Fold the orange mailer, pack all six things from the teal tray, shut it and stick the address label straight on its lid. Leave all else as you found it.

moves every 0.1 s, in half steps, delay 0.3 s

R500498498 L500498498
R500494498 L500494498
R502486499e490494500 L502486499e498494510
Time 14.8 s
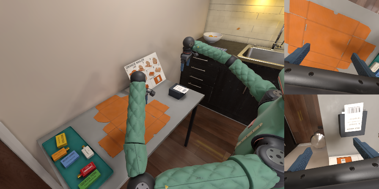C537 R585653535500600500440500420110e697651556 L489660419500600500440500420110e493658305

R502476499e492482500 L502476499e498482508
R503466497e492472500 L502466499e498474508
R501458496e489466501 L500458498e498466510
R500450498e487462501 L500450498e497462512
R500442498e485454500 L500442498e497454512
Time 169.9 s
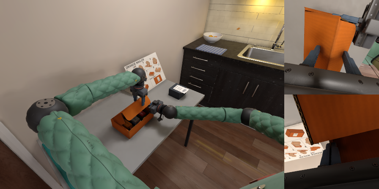C537 R496680456427517566433497426002e662675407 L487665438492599508574511434055e420583332

R500496498500500500500
R500500498 L498502500500500500500
R506498491
R527494474502500500500
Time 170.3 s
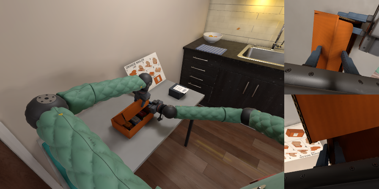C537 R496679456427518566432497426016e662675408 L486666438478596519572529437052e421581332

R548490456504500501500e543502486
R555488452504500501500
R548488458504500501500
R525494473
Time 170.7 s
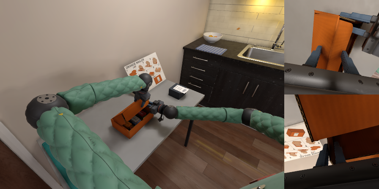C537 R500679452427517566433497426016e667676406 L486667438479596519572529436052e421581332

R506496491
hold
hold
hold
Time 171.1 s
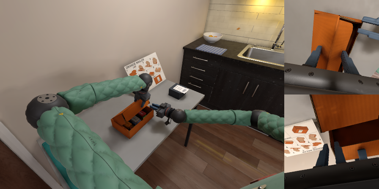C537 R508677445427515566433498426016e674676403 L486667438478596519572529437052e421581332

hold
R499498498
R497496497
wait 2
R538498520500500500505e533482500
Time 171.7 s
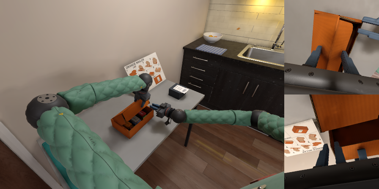C537 R508677445427515566433498426016e673676403 L486667438478596519572529437052e421581332

R579498540502500499508e571464497 L499502498501500502497
R595496549510498492500 L505512495510498511508
R593496548518496484500 L511522490517498521507
R593496548531496475500e577438497 L511528488520498526500
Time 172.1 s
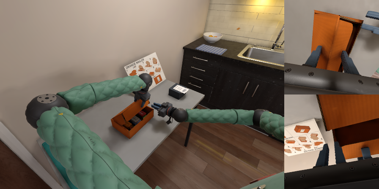C537 R513677449427516567432499426016e677675403 L486667438478596519572529437052e421581332

R588498545539494467500 L511528488520498526507
R584500542540494465500 L509528490521500524500
R586498542542494465500 L507530489523500524490
R586498542542494465500e557446487 L507528489521500524490e529514534
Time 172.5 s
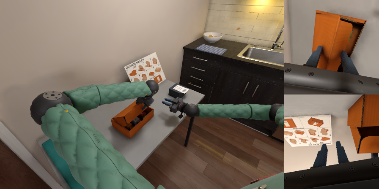C537 R536677460427515567438527427024e700659401 L488672437462587532566550444049e424580336

R586496542542494465500e553446486 L509528490516500518513e529516534
R590496543544494464500e550452482 L511528488504500507500
R588498543544494464500e547460479 L510526486495500495518
R586496542542494463500e543464478 L509518488485500484500
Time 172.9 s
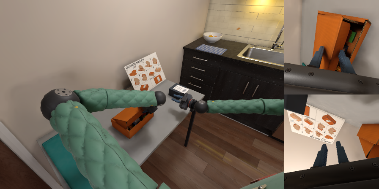C537 R555677469428513568453563438024e714646397 L490679435449574544556568452040e429582341

R584496542542494465500e539472477 L507512489481500477505
R586498542542494465500e537476474 L507510487478500474500
R586500544542494465500e531484475 L507508489478500472505
R575506548539494467500e519496482 L508504492478500472500
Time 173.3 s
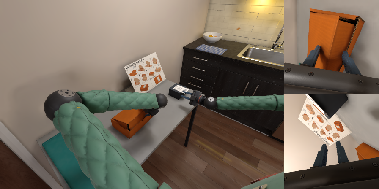C537 R575677479428511569477589462024e725637391 L493682433456581538562558447063e427584340

R559522552536494470500e502516492 L509506490478500472507
R514544551523496481500 L509510488478500472500
R474558547510500492500 L509514490478500472504
R468540527 L506520491476500471500
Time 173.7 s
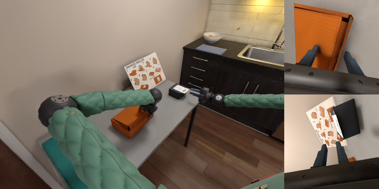C537 R592680490427509568503599490024e731634385 L495684431473594523571535439076e423588337

L504522491480500474500
R501494496 L504512493487500484500
hold
hold
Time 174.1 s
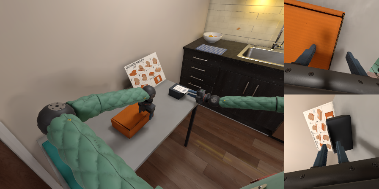C537 R588689497428509568507600494024e725642389 L496688430491599508575512435080e421593335

hold
hold
R497496497
R491496502 L488486505499498498485
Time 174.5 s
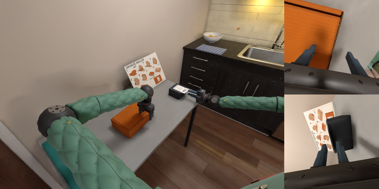C537 R588689496428509568506600494024e725642389 L497689430495600505576507435080e421596335

R481494512 L470460519499496498500
R473494516 L450446533497496497463
R473494516 L437454536497498497500
R483494512500500498476 L429464536499500496469
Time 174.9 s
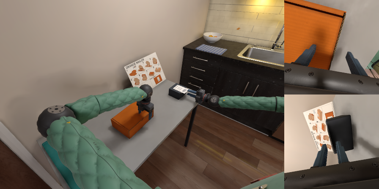C537 R586689498428509568506600494024e724643390 L494685432496600504577506436074e420595334

R491494504 L425468535499500496500e503502505
L425468537497500497477e508496508
Re488512505 L427468537497500497500
L443476529
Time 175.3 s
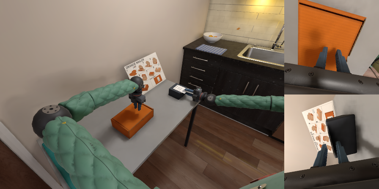C537 R583689501428509568507600494007e720644393 L479677441499600501577502436022e419593332

R499500496500500500500 L472486514
L494496499
hold
hold
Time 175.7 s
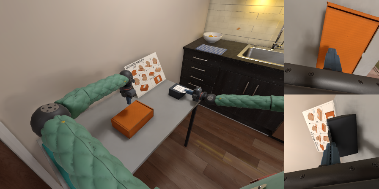C537 R583688501428509568506600494000e720644393 L468673447501600499577499436000e419591332

hold
hold
L497498497
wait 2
L499496496
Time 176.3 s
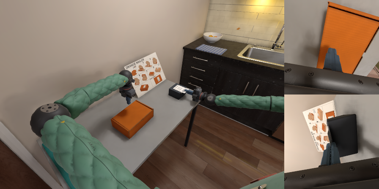C537 R583688501428508568506600494000e720644392 L468673447500600500577500436000e419591332

hold
R499496496
R502476492
R506450485e507470506
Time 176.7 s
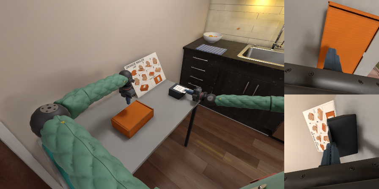C537 R583688501428508568506600494000e720644392 L468673447500600500577500436000e419591332

R502430466e515452506
R490430448500498498500e511454507
R457454440499498498500e489468520
R426482440497498497500e462488536
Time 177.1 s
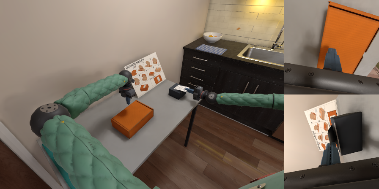C537 R583680498428509568506600494000e724637392 L468673447500600500577500436000e419591331

R406494437497498497500e448500545
R406496437497498497500e443502546
R409494436497498495500e441502545
R411492434e437506544
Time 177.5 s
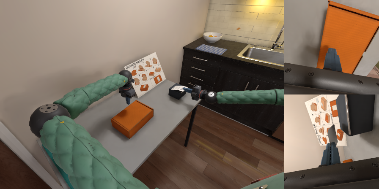C537 R572675487427511567508599492000e722631395 L468673447500600500577500437000e419591331

R413494435499498498500e434508543
R411494436497496497500
R410494438
R410496438497498497500e419512542
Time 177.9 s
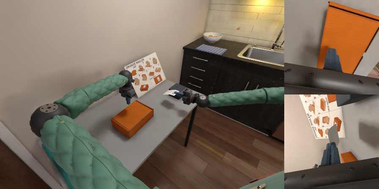C537 R550674472426514566511599491000e709631406 L468673447500600500577500436000e419591332

R409496436497498495500e413510542
R412492439e412508540
R409494434499498498500
R411492436497498497500
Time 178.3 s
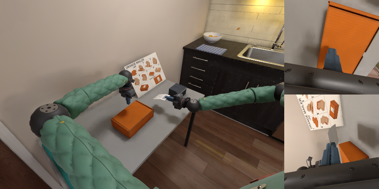C537 R531674460426518565513598489000e694633414 L468673447500600500577500436000e419591332

R411494436497498495500e402514529
R411494436e398510528
R411496436497498497500e395512523
R412498439497498497500e397516517
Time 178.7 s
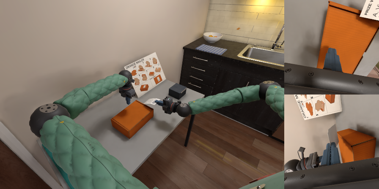C537 R511673447425521563516598487000e675635422 L468673447500600500577500436000e419591332

R412502447499498498500e394516513
R421512462499498498500
R452508480
R485502492
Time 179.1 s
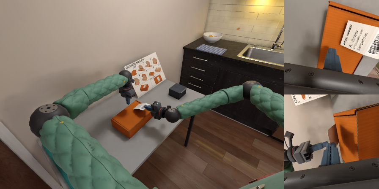C537 R491674435425523562518597485000e654637426 L467673447500600500577500436000e419591332

hold
hold
hold
hold
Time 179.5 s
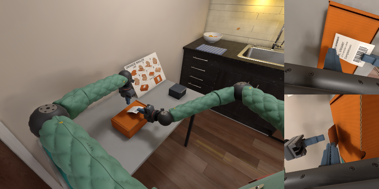C537 R485675432425524562519597485000e647639426 L467673447500600500577500436000e419591332

hold
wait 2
R507514498500502500500 L502498499
R509528498500504500500 L504500499
R504530499 L507502498500502500500
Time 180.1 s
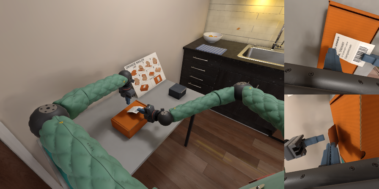C537 R485675432425524561519597485000e647639426 L467673447500600500577500436000e419591332

R502526499
R501524496e493516496 L504500499
R500522498e493514496 L504500499
R500512498e493512496
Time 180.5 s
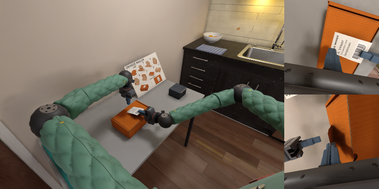C537 R486680432426524563519597485000e647643425 L468673447500600500577500436000e419591332

Re494506499
hold
R502496499
hold
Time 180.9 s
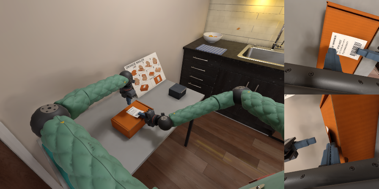C537 R486685432426524563519597485000e647645424 L468674447500600500577499436000e419591332

hold
L503496497
L505496497
hold
hold
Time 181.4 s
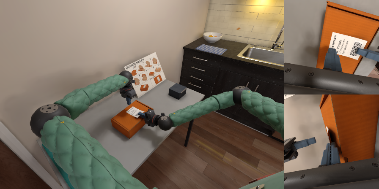C537 R486685432426524563519597485000e647645424 L469674447500600500577499436000e419591332

hold
L505520495
L508544494
L510556492
L508550492
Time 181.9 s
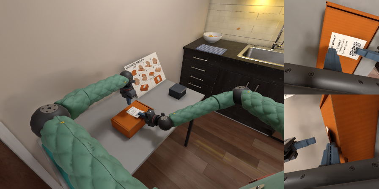C537 R486685432426524563519597485000e647645424 L469674447500600500577500436000e419592332

L506532493
L503516497
L502508499
R502496499500500500513 L502506499
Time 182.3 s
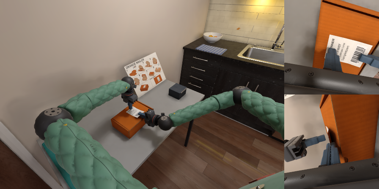C537 R486685432426524563519597484000e647645424 L470685445500600500577499436000e419597333

R500492498
R500486498500500500506
R503490497 L500506498
R505492495
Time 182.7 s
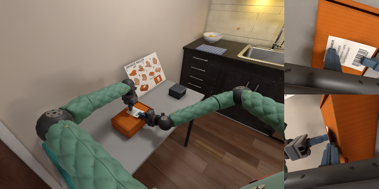C537 R486684433426524563518597485013e647645425 L471687445500600500577500436000e420599333

R521492483
R539484467 L502502499
R551472459e535490499 L505488495
R551460459e535482501 L511472490
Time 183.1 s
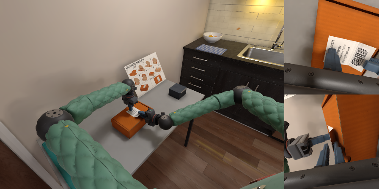C537 R486683432426524563519597485013e647644425 L471688445500600500577500436000e420599333

R548450458e532478502 L523472481
R545444462e529476501 L534486471
R537436468e524474502 L532506471
R529438474e517470504 L524516479
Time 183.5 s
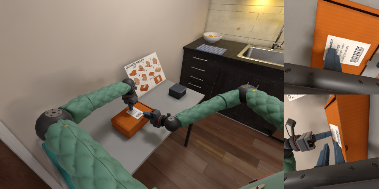C537 R495678424426524563519597484013e655642424 L471685444500600500577500436000e419597333

R517460484 L513522489
L505518497
L500510498
L500502498
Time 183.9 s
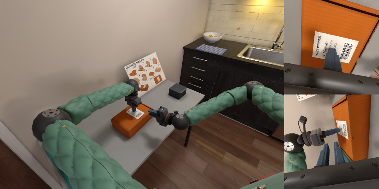C537 R504665417426524563519597484013e662635425 L478687439500600500577500436000e418597332

L503486497
L508470492
L521470481
L532488471
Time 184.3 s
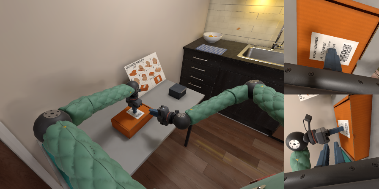C537 R504664417426524563519597484013e662635425 L478688439500600500577500436000e418598332

L532506473
L524516479
L516516487
L505512495
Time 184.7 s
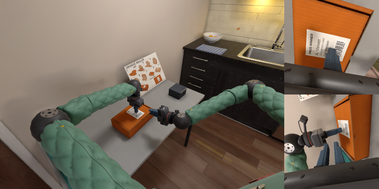C537 R504664417426524563519597484013e662635425 L483684435500600500577500436000e418596331

L500510498
L500508498
hold
hold
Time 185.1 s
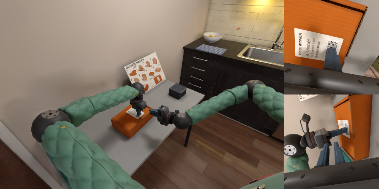C537 R504664417426524563519597484013e662635425 L485688433500600500577500436000e418598331

hold
R503492497500500500512 L497470495500500500510e505486505
R506488493500500500523 L492436492500500500521
R508484492 L481420479
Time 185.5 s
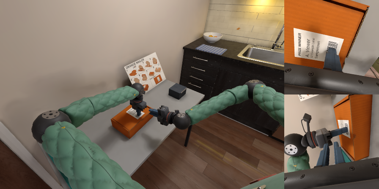C537 R504664417426524563519597484013e662635425 L485688433500600500577500436000e418598331

R508484492500500500525 L470430464500502500540
R506486491 L461434457
R504488491500500500511 L457438456500500500520
R506488493 L455438456
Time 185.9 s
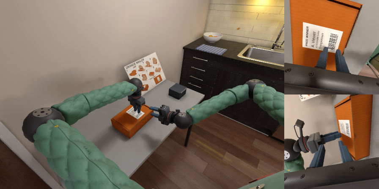C537 R506662416426524562519597484049e663634425 L481674429500600500576500435040e414590325

R506488493 L463442460
R505492495 L480464474
L494486490
hold
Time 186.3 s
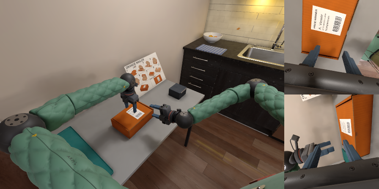C537 R507660414426524562519597484060e664633425 L472661420500600500576500435060e407585313

hold
hold
hold
hold
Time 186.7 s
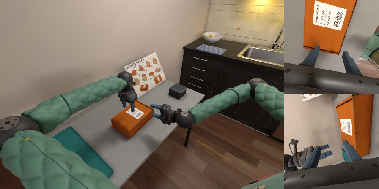C537 R507659414426524562519597484060e664633425 L471660419500600500576500435060e406584312

R501496496
hold
hold
hold
hold
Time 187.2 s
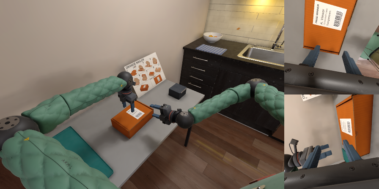C537 R507659414426524562519597484060e664633425 L471660419500600500576500435060e406584311

hold
hold
hold
hold
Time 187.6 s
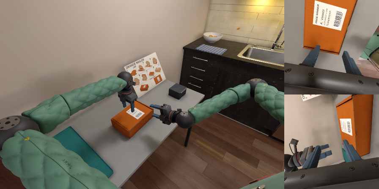C537 R507659414426524562519597484060e664633425 L471660419500600500576500435060e406584312

hold
hold
hold
hold
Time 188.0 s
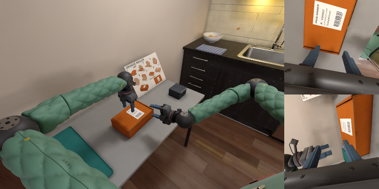C537 R507659414426524562519597484060e664633425 L471660419500600500576500435060e406584312

done
